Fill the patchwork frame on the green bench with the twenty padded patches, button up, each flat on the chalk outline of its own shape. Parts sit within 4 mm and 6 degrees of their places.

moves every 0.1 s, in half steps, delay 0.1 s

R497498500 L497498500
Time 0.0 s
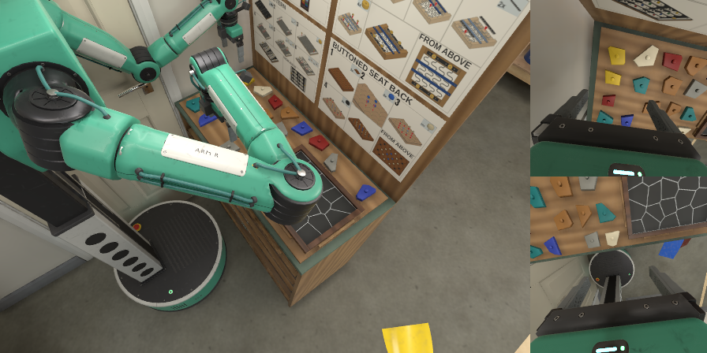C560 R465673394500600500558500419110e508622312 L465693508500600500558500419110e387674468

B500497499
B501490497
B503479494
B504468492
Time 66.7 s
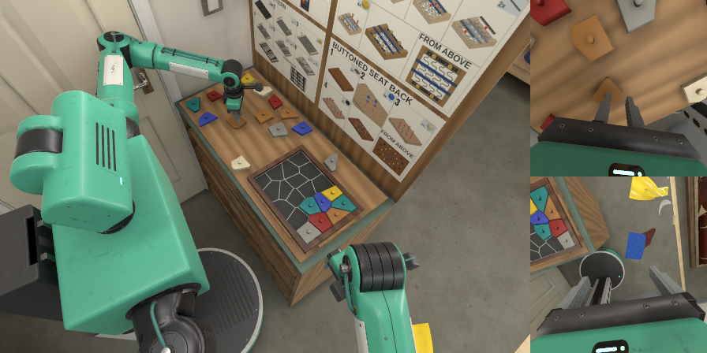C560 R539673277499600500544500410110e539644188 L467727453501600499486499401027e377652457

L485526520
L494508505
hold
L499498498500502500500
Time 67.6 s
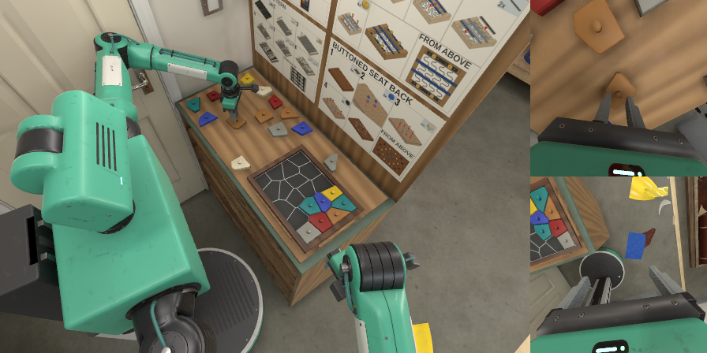C560 R539673277499600500544500410110e539644188 L465732457500600499481499402027e374652456

L501496494
hold
hold
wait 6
L497510500
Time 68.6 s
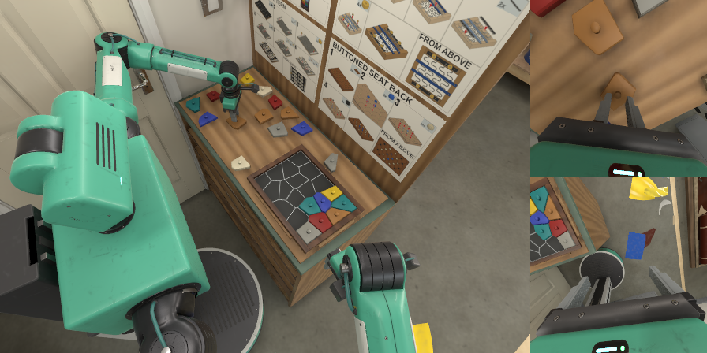C560 R539673277499600500544500410110e539644188 L465732457500600499481499402027e375652457

L497520502
L497522502
L498516501502500499473
hold
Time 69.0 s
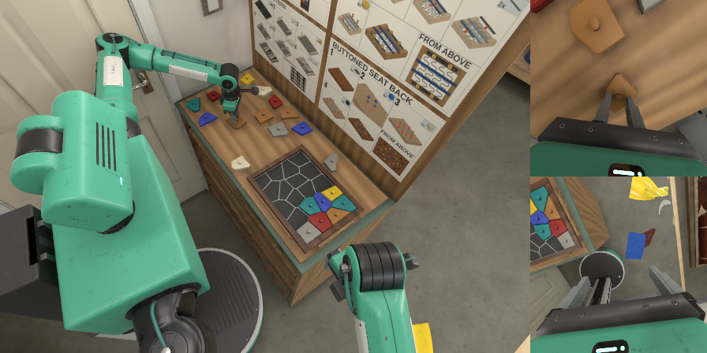C560 R539673277499600500544500410110e539644188 L465735457500600499481499402027e375653457

hold
hold
L499496498
L499472498
L499444496500498500500
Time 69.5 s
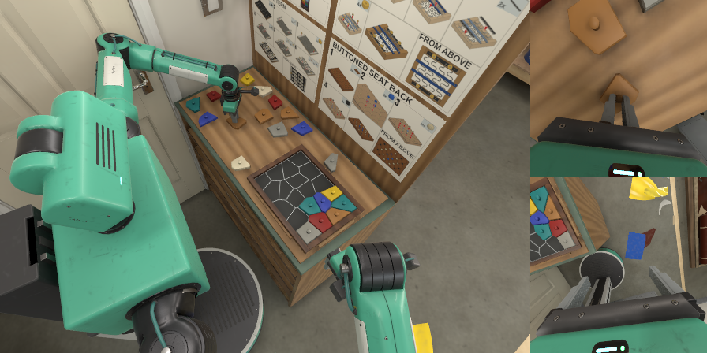C560 R539673277499600500544500410110e539644188 L465736457500600500481500402013e375653457

L506436482500494500500
L517444464500486500500
L534464436500474500500
L547482410498464501500e559504517
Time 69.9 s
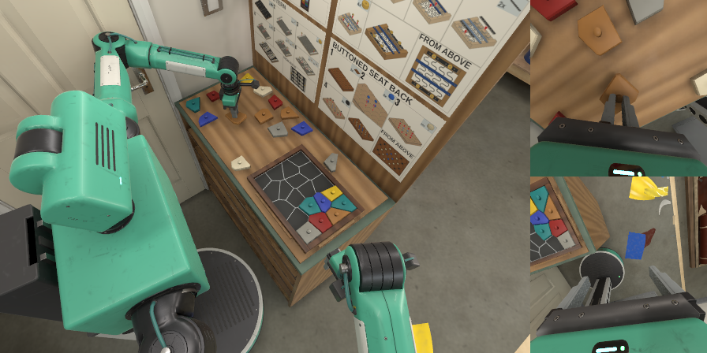C560 R539673277499600500544500410110e539644188 L466725454500600500486500401013e374652457

L554494397498460501500
L555498391500458500500
L555500389499456498500
L556498390499456498500
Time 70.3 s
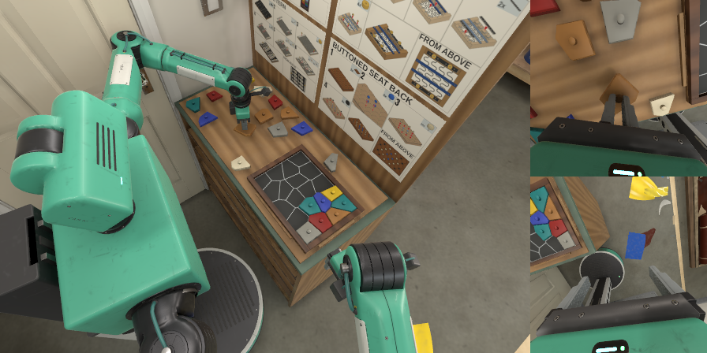C560 R539673277499600500544500410110e539644188 L477723433500600500514500401013e389654460

L556498390499454498500e614514503
L555500389500454500500
L556498390500456500500
L556498390499456498500
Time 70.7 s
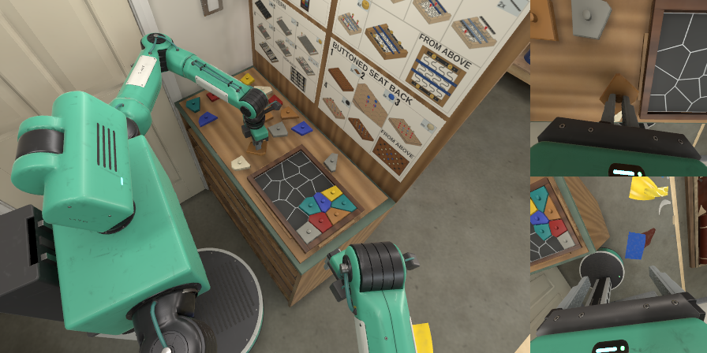C560 R539673277499600500544500410110e539645188 L489723410500600500546500411013e412657461

L556498390499456498500
L553500390499454498500e623522460
L555500391499454498500e621518451
L555498391499456498500e617518445
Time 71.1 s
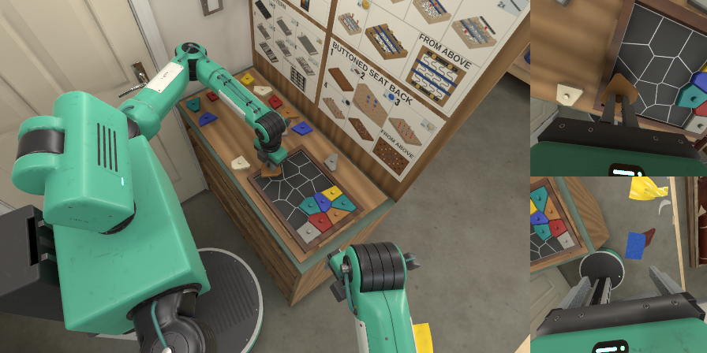C560 R539673277499600500544500410110e539644188 L502723387500600501572500431013e438662455

L555500391500456500500e613520437
L555500391500456500500e609520428
L554504394499456498500e596520425
L549508403499460498500
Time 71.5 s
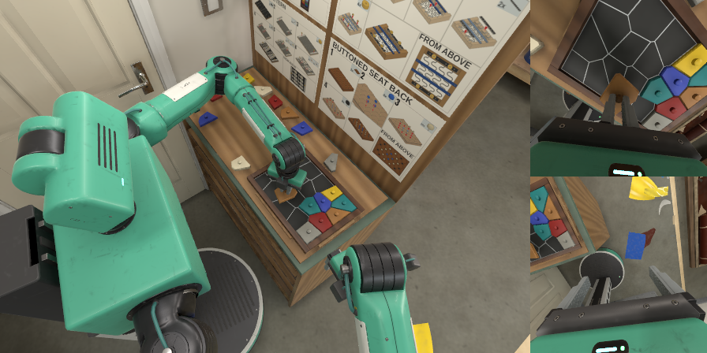C560 R539673277499600500544500410110e539644188 L514723363500600501591501458013e463666441

L536512426499470498500
L521514456499480498500
L508510481
hold
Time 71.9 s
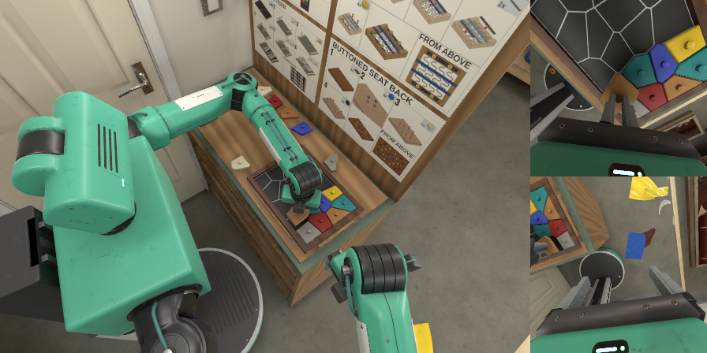C560 R539673277499600500544500410110e539644188 L522726347500600501598500480013e476670428

hold
hold
hold
L498498501
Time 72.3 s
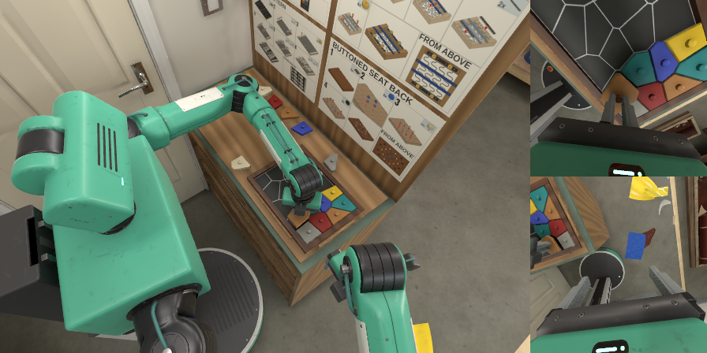C560 R539673277499600500544500410110e539644188 L523727346500600501598500481013e477671427

L498498504
hold
hold
hold
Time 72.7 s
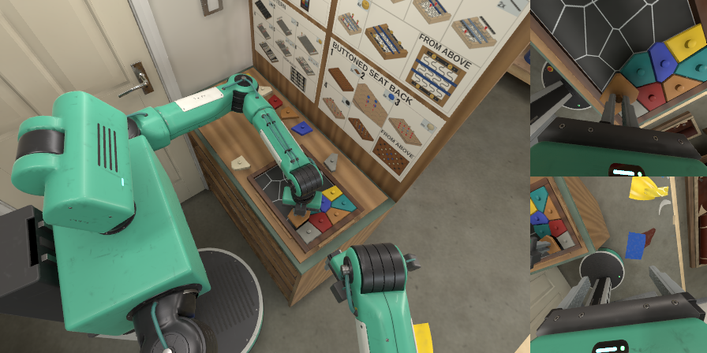C560 R539673277499600500544500410110e539644188 L523727347500600501598500481013e477671427

L496510501
L494522499
L494528499
L497528500
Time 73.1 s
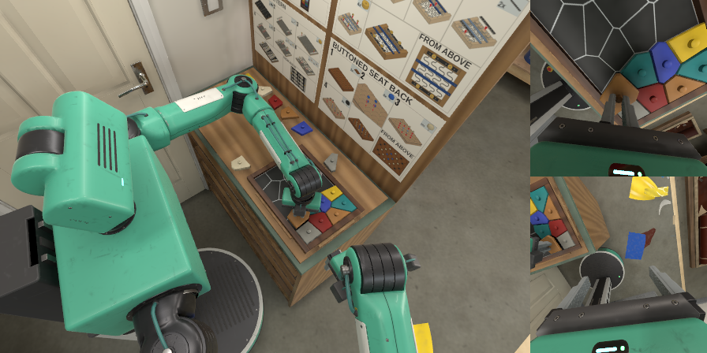C560 R539673277499600500544500410110e539644188 L523729347500600501598500481013e476672427

L498522501
L497514500500500500514
L496506501
hold
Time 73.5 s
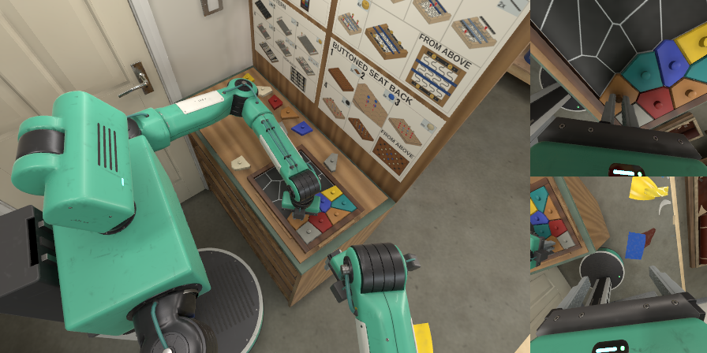C560 R539673277499600500544500410110e539644188 L523734346500600501598500481021e476675427

hold
L498494501
L498474501
L497452502
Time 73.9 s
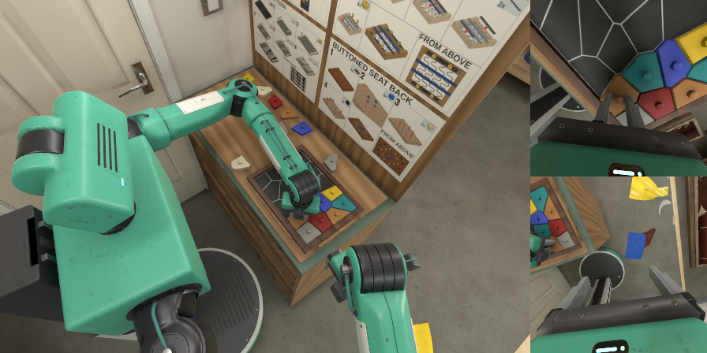C560 R539673277499600500544500410110e539644188 L522734347500600501598500481027e476675427

L495448516
L491460537e482468529
L487476571500502500500
L485488601
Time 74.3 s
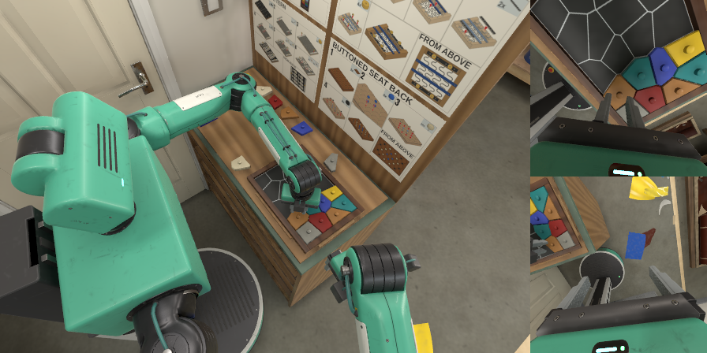C560 R539673277499600500544500410110e539644188 L522725350500600501598500481027e474670430

L481494616500502500500
L480498620
L481500622500502500500
L482500623e415480551
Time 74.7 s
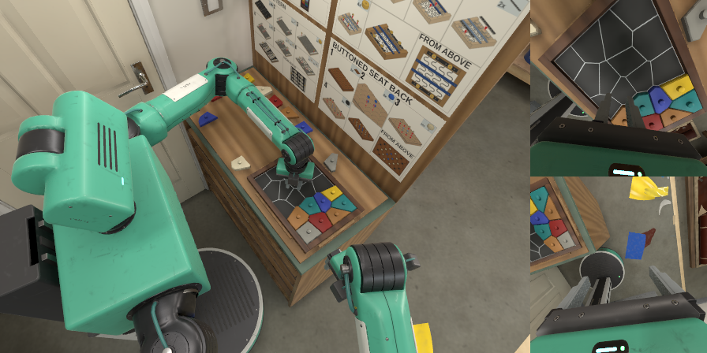C560 R539673277499600500544500410110e539644188 L519724373501600501598500479027e458667444

L480498624500502500500
L481498622
L479498623501502502500
L482498623
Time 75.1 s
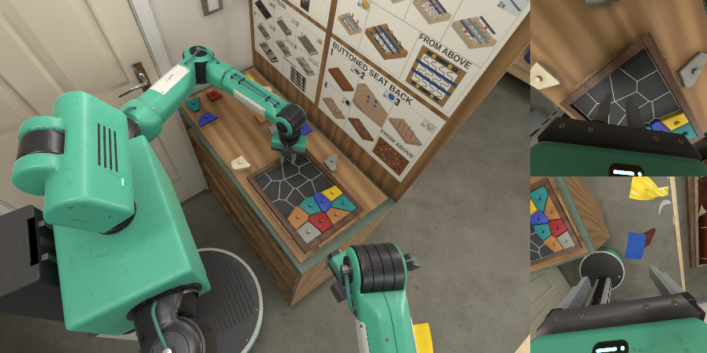C560 R539673277499600500544500410110e539644188 L515724399500600500598500478027e439663454

L481500622500502500500e436482519
L480504620
L481512619502502499500
L484522609
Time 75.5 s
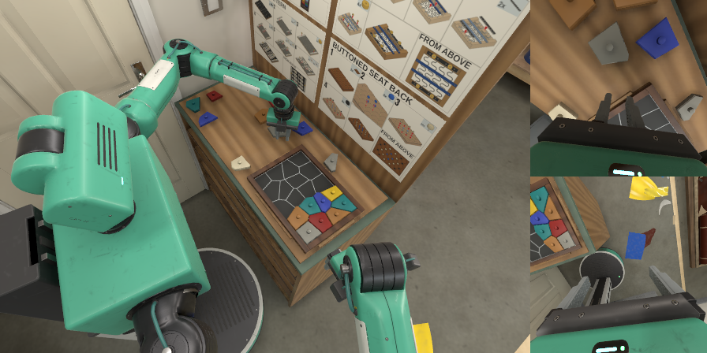C560 R539673277499600500544500410110e539644188 L511724426500600500597500477027e424660459

L487534581500502500500
L491538550
L496524524
L498508507503500500500
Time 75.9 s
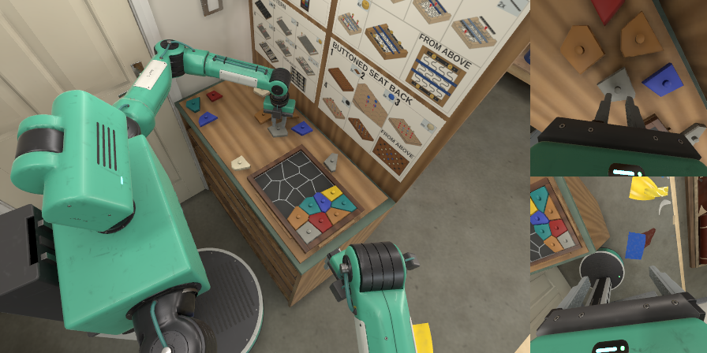C560 R539673277499600500544500410110e539644188 L509731444500600499597500475027e418662460

hold
hold
hold
hold
L498498497
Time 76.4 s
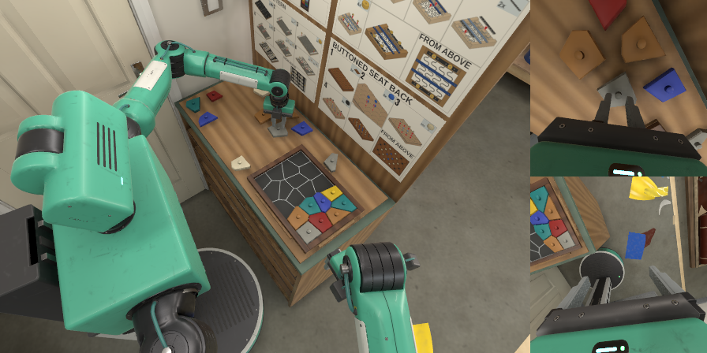C560 R539673277499600500544500410110e539644188 L509732445500600500597500475027e418662460

hold
hold
L499498498
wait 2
L497508500
L496518498
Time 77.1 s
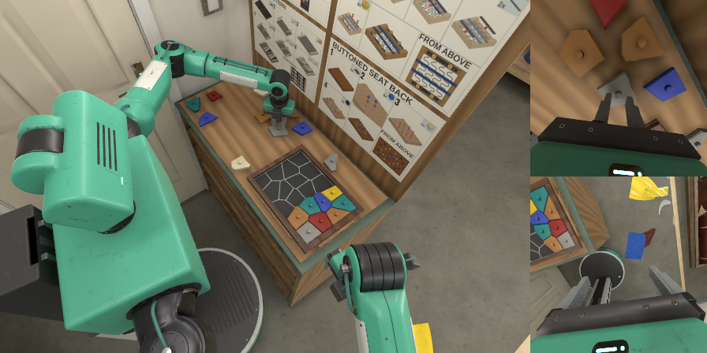C560 R539673277499600500544500410110e539644188 L509732445500600500597500475027e418662460

L496520498
L499514498500500500473
L499508498
hold
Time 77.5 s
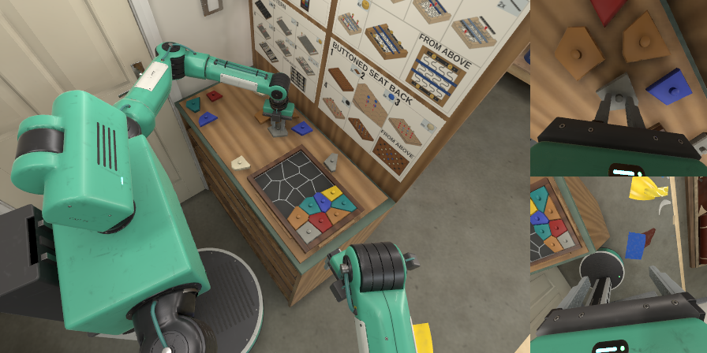C560 R539673277499600500544500410110e539644188 L509736445500600500597500475027e418664459

hold
L497494500
L497470500
L500444497500502500500e502476503
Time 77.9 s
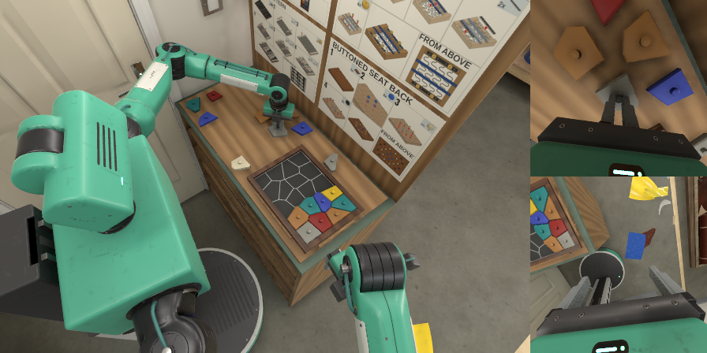C560 R539673277499600500544500410110e539644188 L509736444499600500597501475013e418664459

L508436484500510500500
L519446465500522500500
L536466436500540500500
L551484412500556500500
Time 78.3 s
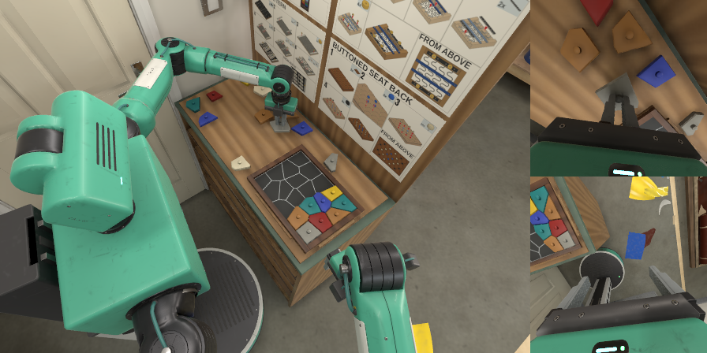C560 R539673277499600500544500410110e539644188 L511724440500600500593500464013e420659460

L560492398500566500500e590504478
L562496391500570500500e593502473
L562498391500570500500e595506466
L562498391499570498500e598506459
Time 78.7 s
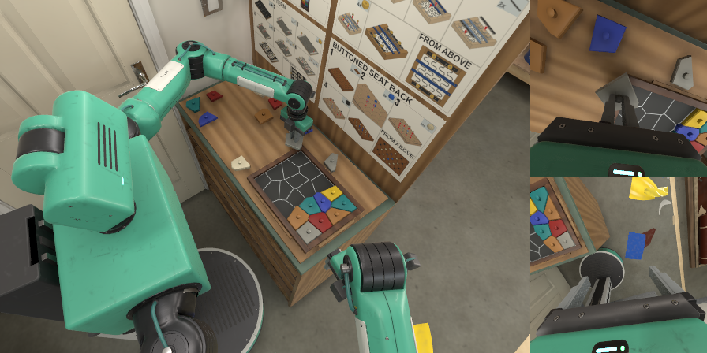C560 R539673277499600500544500410110e539644188 L524723418499600500565501424013e437660456

L562498391500570497500e600504452
L562500391500570497500e599504445
L560504395500568500500
L555508404500562500500
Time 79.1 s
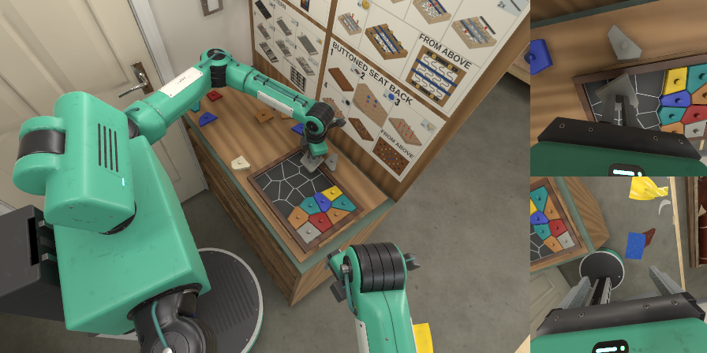C560 R539673277499600500544500410110e539645188 L538723395500600501519501402013e457661446

L540514428499548498500
L524514453499530498500
L510508480499514498500
hold
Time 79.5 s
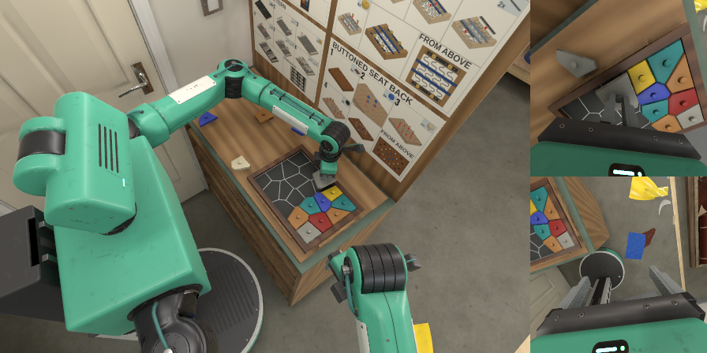C560 R539673277499600500544500410110e539644188 L546726381500600500488500401013e470663436

hold
hold
L497498500
hold
hold
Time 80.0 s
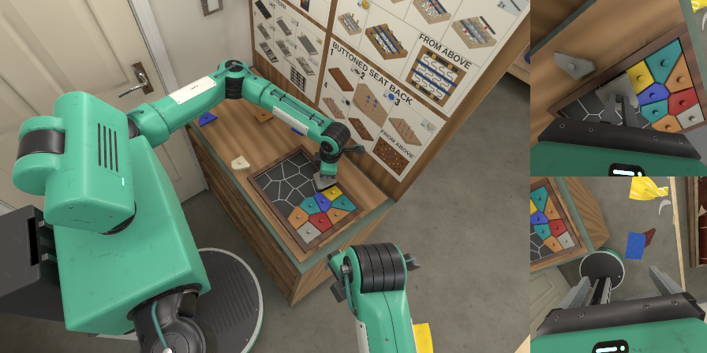C560 R539673277499600500544500410110e539644188 L546726381500600500487500401013e471663435

hold
L497498502
hold
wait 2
L496510501
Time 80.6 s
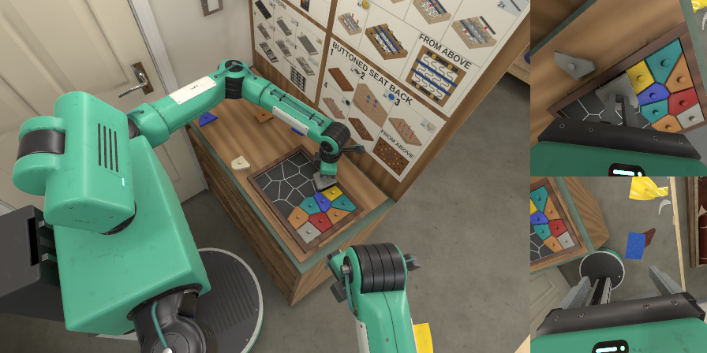C560 R539673277499600500544500410110e539644188 L546726381500600500487500401013e471663435

L494522499
L496530501
L498530501
L498524501
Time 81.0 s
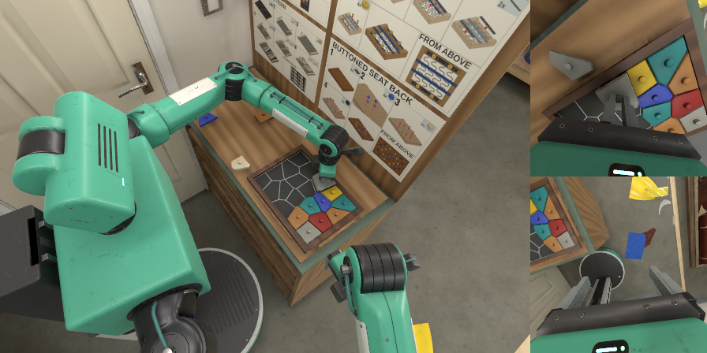C560 R539673277499600500544500410110e539644188 L546730381500600500487500401013e470666435

L498514501502502499514e503504495
L498506501e505496496
hold
hold
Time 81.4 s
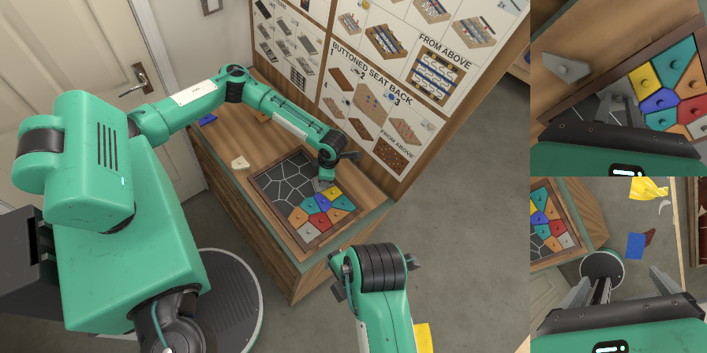C560 R539673277499600500544500410110e539644188 L546734381500600501486501401027e471667435

L497492500
L497472500
L494452502
L479450506
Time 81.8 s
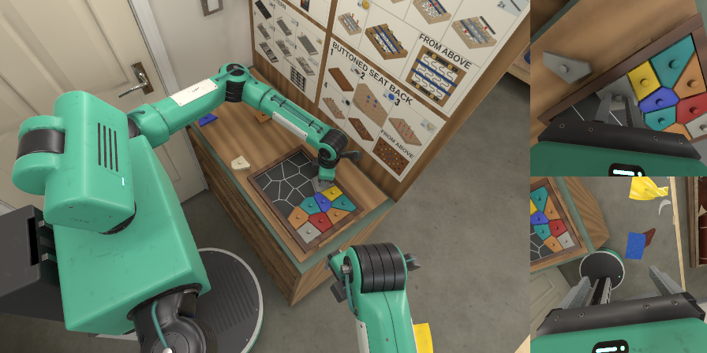C560 R539673277499600500544500410110e539644188 L546732381500600501486501401027e471666435

L459460512
L424476523
L395488534498502501500
L376496539e404492562
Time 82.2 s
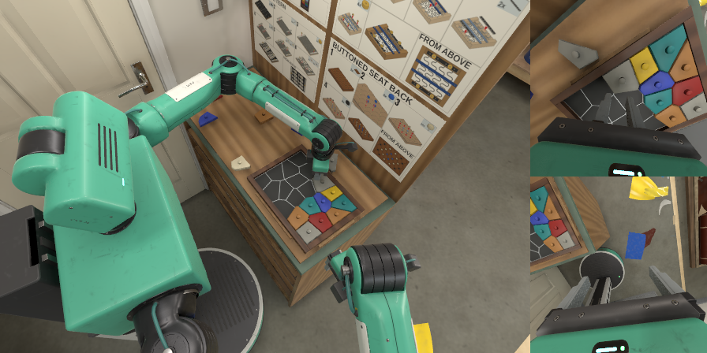C560 R539673277499600500544500410110e539644188 L538724383501600501486501401027e464662441

L368498539500502500500
L368500539500502500500
L368500539
L368500539500502503500
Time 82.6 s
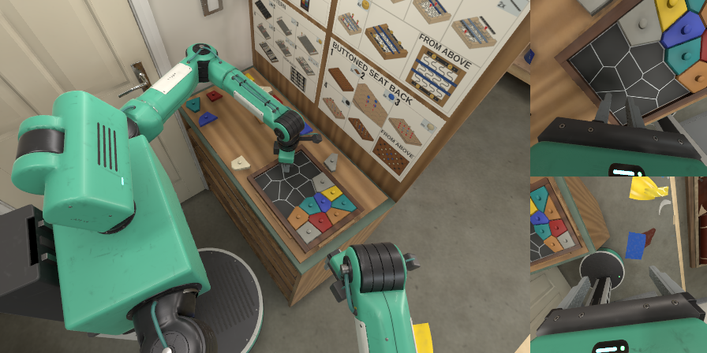C560 R539673277499600500544500410110e539644188 L511723392501600501485501401027e441661454

L368504539500504503500
L373514538e369488521
L383526535e375488512
L411536526
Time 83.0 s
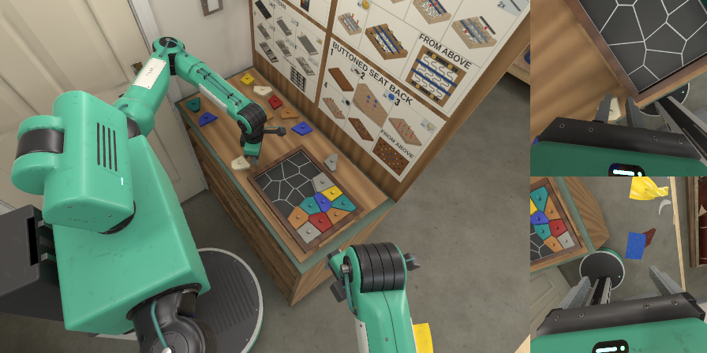C560 R539673277499600500544500410110e539644188 L484725400501600500483500401027e413659460

L441540516501502502500
L472526507
hold
hold
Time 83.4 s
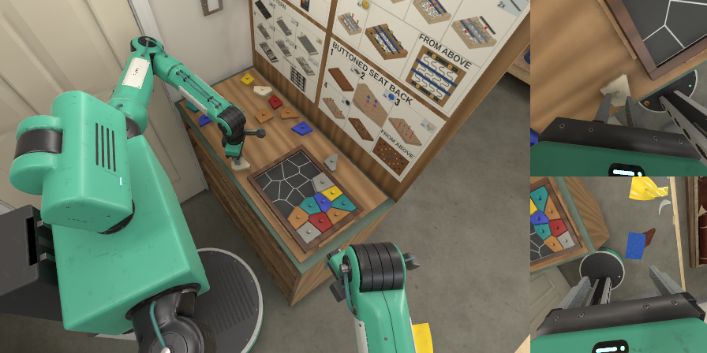C560 R539673277499600500544500410110e539644188 L470732404500600500482500402027e399659461

hold
L498508501
L500518503
L500522503
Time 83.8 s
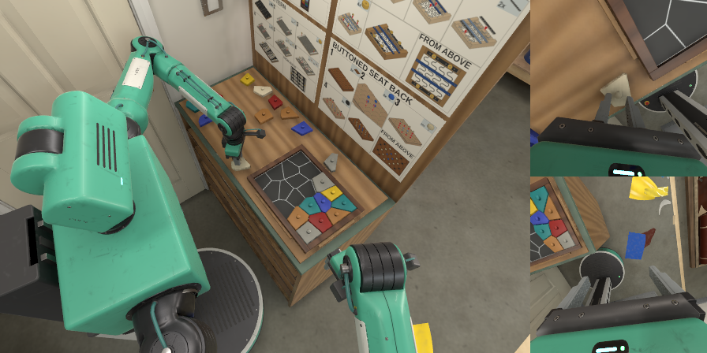C560 R539673277499600500544500410110e539644188 L470733404500600500482500402027e399659461

L500516500500500500473
L499508498
hold
L497500500
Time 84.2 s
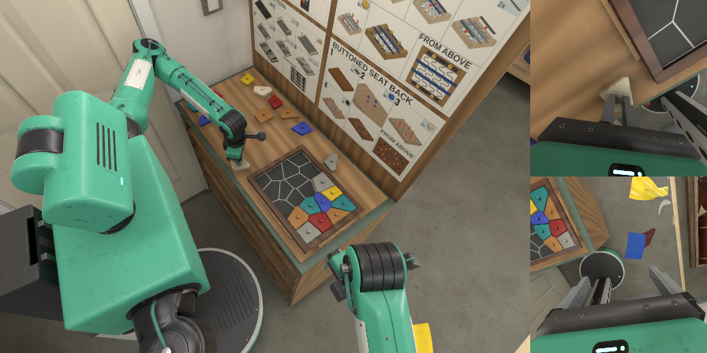C560 R539673277499600500544500410110e539644188 L471736404500600500482500402013e399660460

L497496500
L497470500
L502444499499498498500
L514438492499490498500
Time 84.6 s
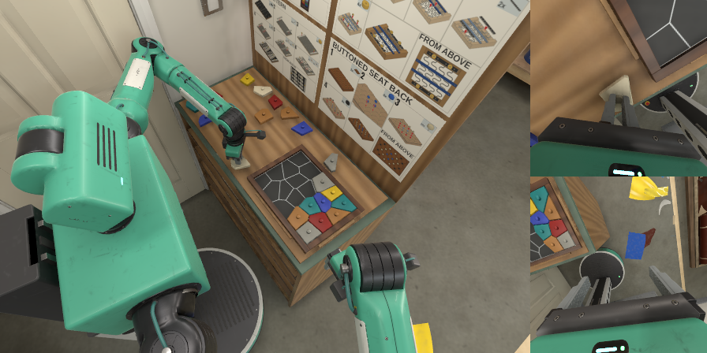C560 R539673277499600500544500410110e539644188 L471732405500600500482500402013e399660461

L529448482500476500500
L559466469498456501500
L586482458498440501500e618506494
L600494452500430500500
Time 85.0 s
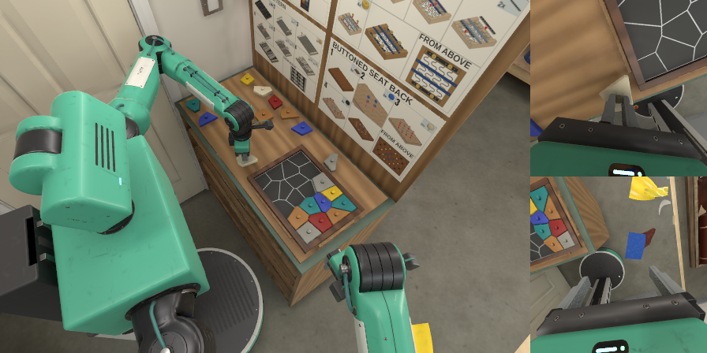C560 R539673277499600500544500410110e539644188 L480723400500600500506500400013e406658461

L603496450502424499500
L602498448500422500500
L602498448499424498500
L603500450500424497500
